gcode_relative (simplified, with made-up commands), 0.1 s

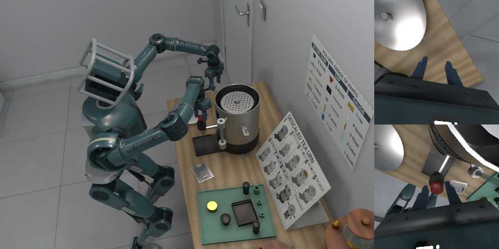R 414 81 213, 1 0 -100, 78 -63 1, 41. L 490 417 132, 1 0 -100, 65 76 1, 44. Base. Camera 518 -1146 1432, -10 69 -71, 99 2 -11

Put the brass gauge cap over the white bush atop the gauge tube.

T1 G91 G1 X0.0 Y0.0 Z0.0 A0.0 B0.0 C0.0 S41.2
